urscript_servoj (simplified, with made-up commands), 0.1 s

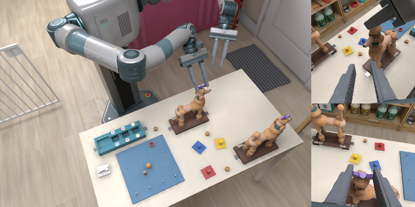R joints 98 -13 -101 99 -121 101 123, 573 172 1106, 67 -15 -73, -21 -98 0, 41. L joints 10 73 -4 129 -89 60 -14, 518 322 1111, 45 -57 -68, -79 -62 0, 32. Torso joints 809. Base. Camera 1036 -337 2018, -48 26 -84, 58 81 -8
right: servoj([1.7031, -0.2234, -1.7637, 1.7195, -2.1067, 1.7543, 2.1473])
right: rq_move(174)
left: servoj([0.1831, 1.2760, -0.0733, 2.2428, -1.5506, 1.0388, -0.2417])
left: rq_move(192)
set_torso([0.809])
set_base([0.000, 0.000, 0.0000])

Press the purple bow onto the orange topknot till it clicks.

right: servoj([1.6986, -0.2248, -1.7678, 1.7196, -2.1098, 1.7535, 2.1507])
right: rq_move(194)
set_base([0.000, 0.000, -0.0002])
